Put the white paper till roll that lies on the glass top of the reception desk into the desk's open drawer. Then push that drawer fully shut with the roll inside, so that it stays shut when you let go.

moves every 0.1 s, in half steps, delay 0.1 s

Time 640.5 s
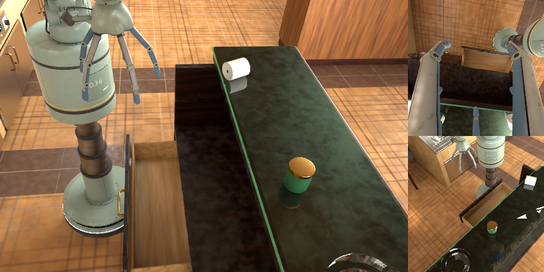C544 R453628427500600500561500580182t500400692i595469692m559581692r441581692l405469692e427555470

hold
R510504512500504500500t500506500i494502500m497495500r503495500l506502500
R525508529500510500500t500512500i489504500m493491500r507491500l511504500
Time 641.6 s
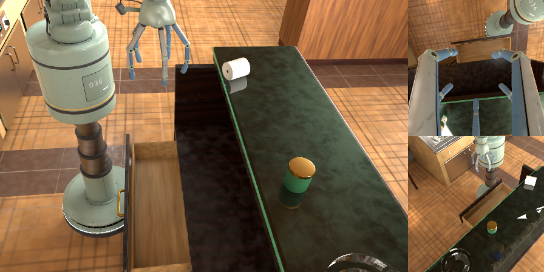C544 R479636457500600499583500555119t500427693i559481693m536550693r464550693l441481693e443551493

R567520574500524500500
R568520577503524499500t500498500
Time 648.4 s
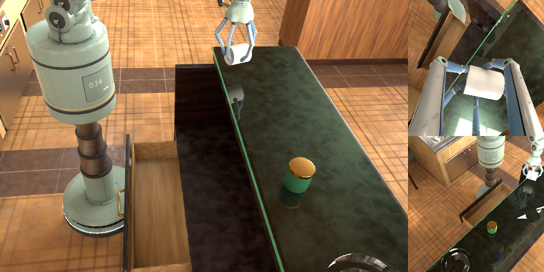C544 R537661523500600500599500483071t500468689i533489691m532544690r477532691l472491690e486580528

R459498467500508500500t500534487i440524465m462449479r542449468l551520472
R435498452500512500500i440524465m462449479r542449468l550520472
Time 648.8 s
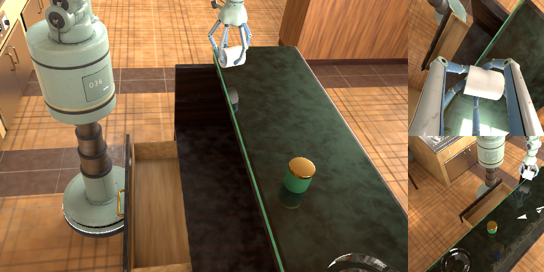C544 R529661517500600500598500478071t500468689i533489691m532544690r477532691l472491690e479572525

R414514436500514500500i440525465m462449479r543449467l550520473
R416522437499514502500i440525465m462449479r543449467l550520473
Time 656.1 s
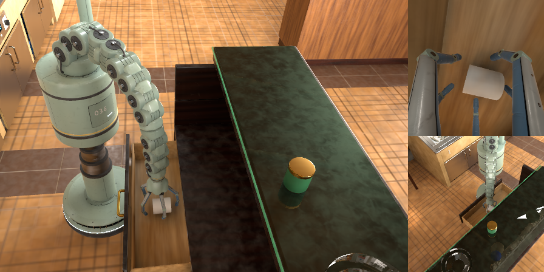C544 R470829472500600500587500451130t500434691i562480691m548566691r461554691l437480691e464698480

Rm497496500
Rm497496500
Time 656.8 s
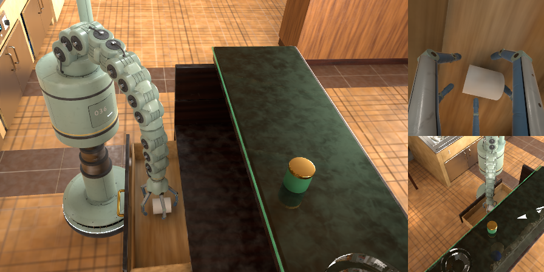C544 R470829472500600500587500451124t500434692i563480691m542558691r461554691l437480691e464698480

R500456500m498497500
R498430499
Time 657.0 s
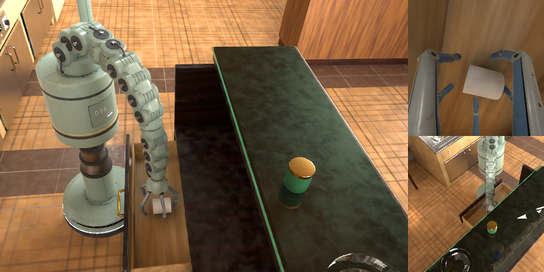C544 R470827472500600500587500451122t500434692i563480691m541556691r461554691l437480691e464697479

R498412499
R499400502
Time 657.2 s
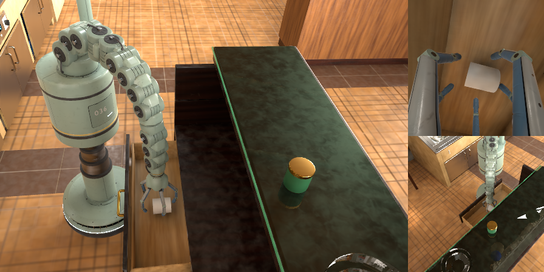C544 R470820472501600499587499451121t500434692i563480691m540554691r461554691l437480691e464689479

R501396503
R490398502502498501500
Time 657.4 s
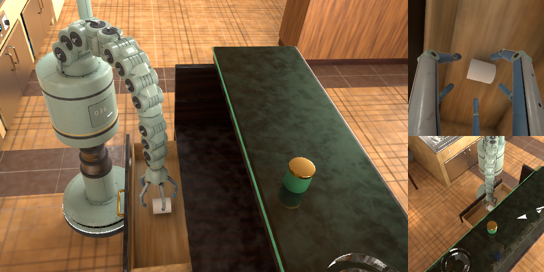C544 R470809472501600499587498451121t500434692i563480691m539554691r461554691l437480691e463678478

R475400496501496498500
R447420490501490494500
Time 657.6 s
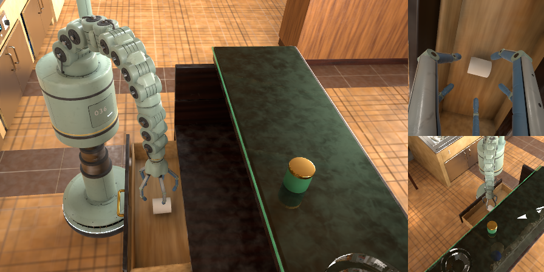C544 R470798472502600499587498451121t500434692i563480691m539554691r461554691l437480691e462667477

R420446484499482488500
R399470485500476487500
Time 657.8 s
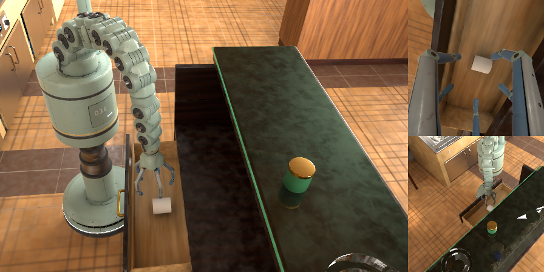C544 R463787470506600498590494456120t500434692i563480691m539554691r461554691l437480691e452655473

R390486485500474484500
R391492483499474481500
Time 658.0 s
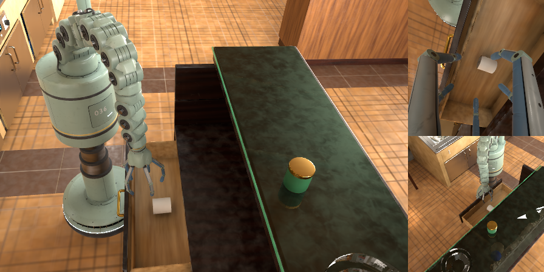C544 R455785469510599498592490462120t500434692i563480691m539554691r461554691l437480691e446654470

R392492481499474481500
R391494483499474481500
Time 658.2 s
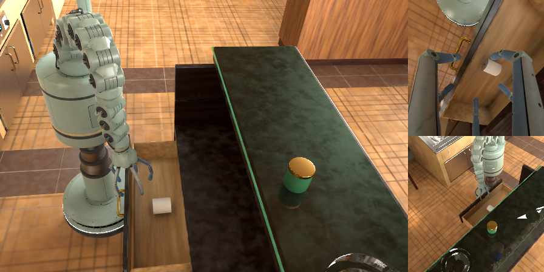C544 R441783466519598498595481474120t500434692i563480691m539554691r461554691l437480691e424654460

R392496481497476480500
R400514483497474480500
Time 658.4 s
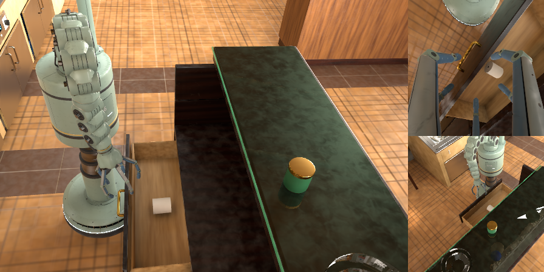C544 R433783465525597499595476481120t500434692i563480691m539554691r461554691l437480691e415655457

R413538485497472480500
R439568488496476482500
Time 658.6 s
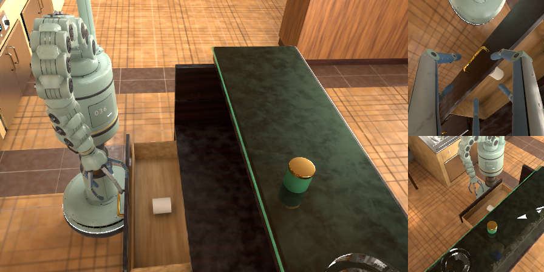C544 R420785463534594502594466494120t500434692i563480691m539554691r461554691l437480691e385661451

R471590498496480486500
R497598501497482489500
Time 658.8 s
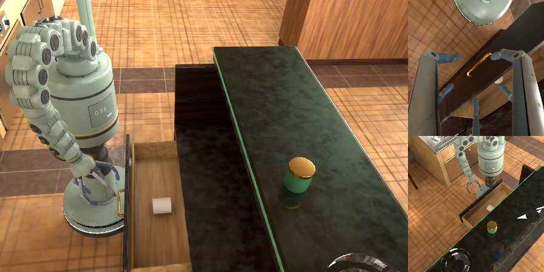C544 R415793462541591504591459502120t500434692i563480691m539554691r461554691l437480691e377673449

R506592497496486491500
R508574498495492493500
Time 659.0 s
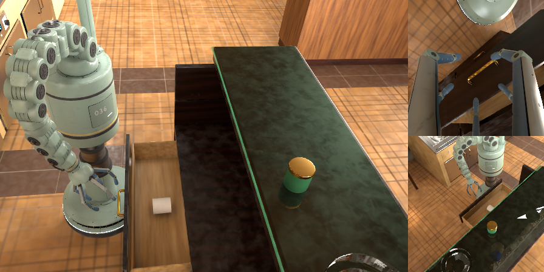C544 R415801462543590506590456507120t500434692i563480691m539554691r461554691l437480691e377679449

R507552499496494495500
R504530497
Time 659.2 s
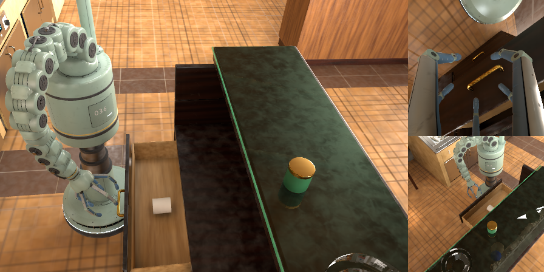C544 R416809462546588507588453511120t500434692i563480691m539554691r461554691l437480691e375688449

hold
hold
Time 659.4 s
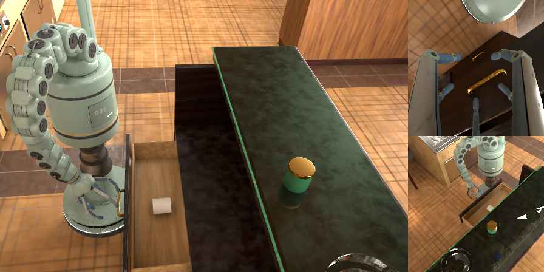C544 R416813462547588507587452513120t500434692i563480691m539554691r461554691l437480691e374692449

hold
R520502504
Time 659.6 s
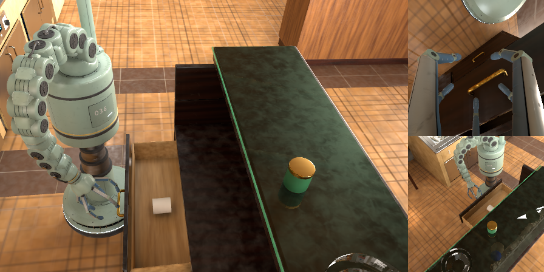C544 R416813462547588507587453513120t500434692i563480691m539554691r461554691l437480691e374692449

R539502507
R548500508
